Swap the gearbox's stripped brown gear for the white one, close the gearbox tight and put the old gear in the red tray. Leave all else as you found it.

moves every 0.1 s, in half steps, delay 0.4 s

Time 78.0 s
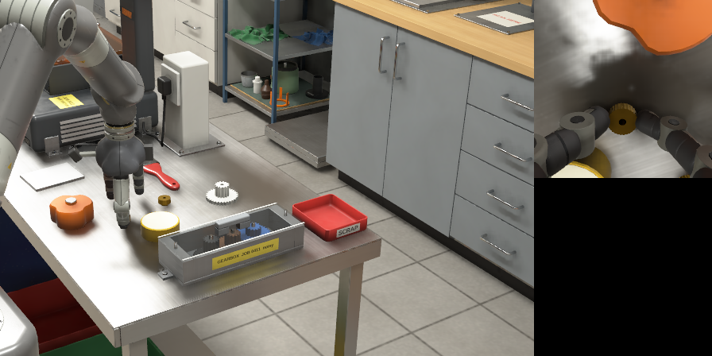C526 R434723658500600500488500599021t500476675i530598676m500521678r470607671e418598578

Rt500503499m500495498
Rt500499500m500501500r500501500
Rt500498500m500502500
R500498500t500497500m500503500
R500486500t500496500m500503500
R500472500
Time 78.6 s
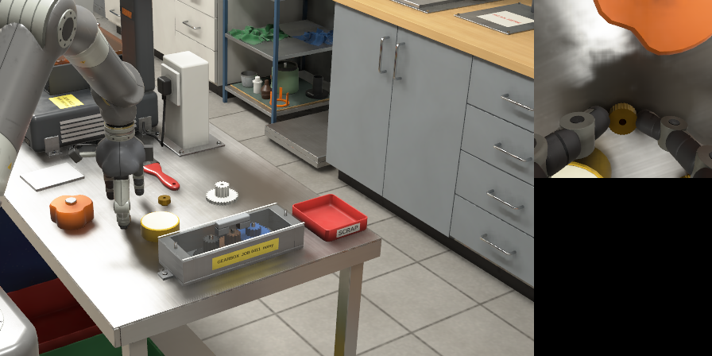C526 R434723658500600500488500599022t500476675i530598676m500521678r470606671e419598578

R511460492500498500500t500498500i500511494m500503500r500507495
R526456484500494500500i500519488r500510493
R551456475500488500500i500519487r500513490
R572462462500482500500i500515489
R589466454500480500500i500510492r500507494
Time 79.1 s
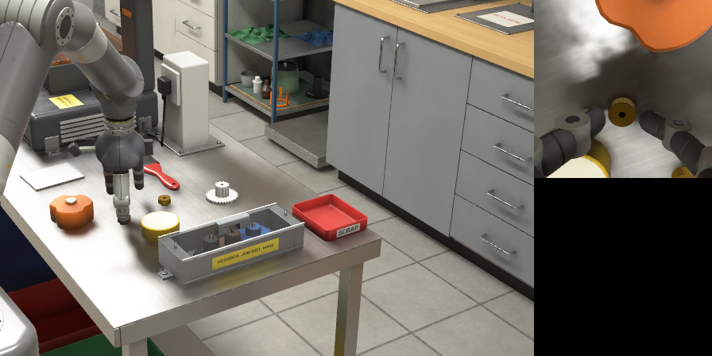C526 R434719658500600500488500599031t500472676i530598676m500525678r470607671e418597577

R594472449500478500500i500507494r500505495
R596474449498478500500
R598476448498478500500i500503497
R598474450500478500500
R596474451500478500500
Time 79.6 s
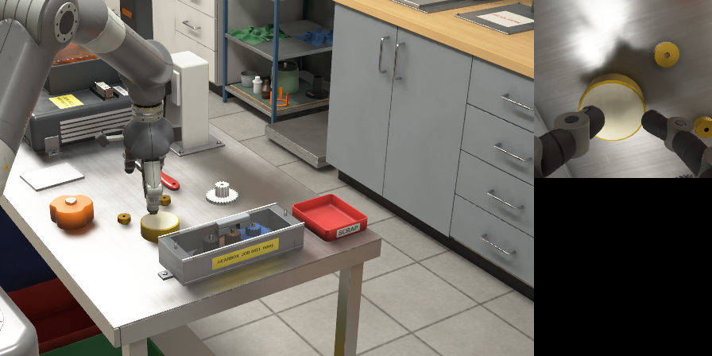C526 R452708649500600501473499596033t500471676i530622659m500527678r470622660e422592568

R588478452498480500500r500501500
R583484457498482498500i500504496
R566494467500486498500
R545504476
R523518489500498500500i500504496
